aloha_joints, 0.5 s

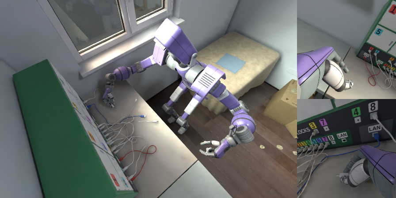R joints 51 43 -1 88 77 -64 25, 580 -286 33, 5 75 -66, 98 -16 -10, 1, tips 16 35 125, 16 58 125, 6 44 65, -10 41 58. L joints -4 36 66 126 95 -68 37, 359 402 163, 42 -73 -54, -86 -50 0, 12, tips 15 -27 124, 15 -66 126, 7 -43 74, -10 -40 66. Torso joints 344. Base. Camera 674 400 1006, -30 -45 -84, -76 64 -7
[-0.066, 0.636, 1.158, 2.198, 1.657, -1.182, 0.654, 0.13, 0.015, -0.027, 0.124, 0.015, -0.066, 0.126, 0.007, -0.043, 0.074, -0.010, -0.040, 0.066, 0.890, 0.746, -0.023, 1.537, 1.350, -1.118, 0.436, 0.01, 0.016, 0.035, 0.125, 0.016, 0.058, 0.125, 0.006, 0.044, 0.065, -0.010, 0.041, 0.058, 0.344, 0.000, 0.000, 0.000]

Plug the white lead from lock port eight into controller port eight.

[-0.066, 0.636, 1.158, 2.198, 1.657, -1.182, 0.654, 0.13, 0.015, -0.027, 0.125, 0.015, -0.066, 0.126, 0.007, -0.044, 0.074, -0.010, -0.040, 0.066, 1.002, 0.755, -0.138, 1.658, 1.064, -1.261, 1.018, 0.00, 0.017, 0.050, 0.120, 0.018, 0.045, 0.120, 0.006, 0.045, 0.063, -0.010, 0.043, 0.056, 0.344, 0.000, 0.000, 0.000]
